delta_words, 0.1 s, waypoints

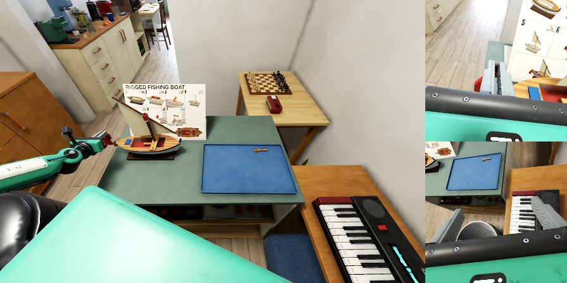R 531 250 54, -30 66 69, 95 18 25, 110. L -506 537 531, 1 30 95, 100 -1 -1, 6. Base. Head 23 48. Camera 686, 0 74 67, 100 0 0

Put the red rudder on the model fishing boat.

R right 0 tipaway 0 L right 3 down 1 near 2 tipaway 0 close 6 B500500499 E499500
